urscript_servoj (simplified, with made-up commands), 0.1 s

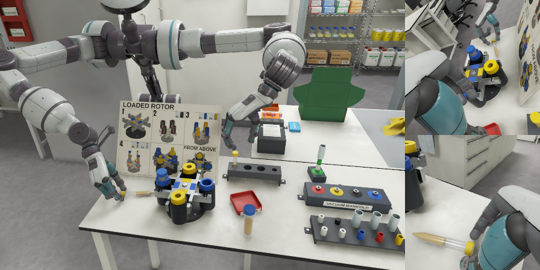R joints 122 26 -119 102 -141 30 -72, 731 122 21, -10 46 -88, 97 23 1, 17, tips 22 32 153, 23 85 155, 9 54 93. L joints -22 101 49 89 128 -68 -62, 658 547 225, 1 1 -100, -47 88 1, 50, tips 22 -23 153, 30 -93 154, 5 -93 155. Torso joints 423. Base. Camera 1454 551 698, -86 -14 -50, -15 99 -3
right: servoj([2.1247, 0.4592, -2.0778, 1.7883, -2.4558, 0.5211, -1.2614])
right: rq_move(218)
right: set_thumb([0.022, 0.032, 0.153])
right: set_index([0.023, 0.085, 0.155])
right: set_middle([0.009, 0.054, 0.093])
left: servoj([-0.3819, 1.7568, 0.8510, 1.5563, 2.2362, -1.1845, -1.0810])
left: rq_move(147)
left: set_thumb([0.022, -0.023, 0.153])
left: set_index([0.030, -0.093, 0.154])
left: set_middle([0.005, -0.093, 0.155])
set_torso([0.423])
set_base([0.000, 0.000, 0.0000])

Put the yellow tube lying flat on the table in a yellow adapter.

right: servoj([2.1181, 0.4598, -2.0749, 1.7871, -2.4656, 0.5238, -1.2578])
right: rq_move(233)
right: set_thumb([0.021, 0.037, 0.153])
right: set_index([0.023, 0.081, 0.155])
left: servoj([-0.3831, 1.7584, 0.8509, 1.5540, 2.2381, -1.1843, -1.0824])
left: set_thumb([0.022, -0.022, 0.153])
left: set_middle([0.006, -0.093, 0.155])
